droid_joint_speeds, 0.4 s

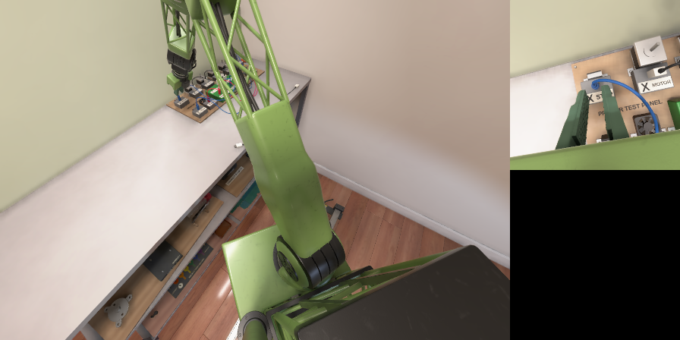R joints -13 39 101 45 16 -64, 940 246 79, 41 29 -86, 59 -81 1, 21. Torso joints 543. Base. Head -20 55. Camera 8 171 632, 53 -19 -82, -34 -94 0

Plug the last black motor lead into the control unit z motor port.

[0.00, -0.12, -0.08, -0.38, 0.16, 0.40, 0.80, 0.000, 0.000, 0.000, 0.000, 0.00, 0.00]
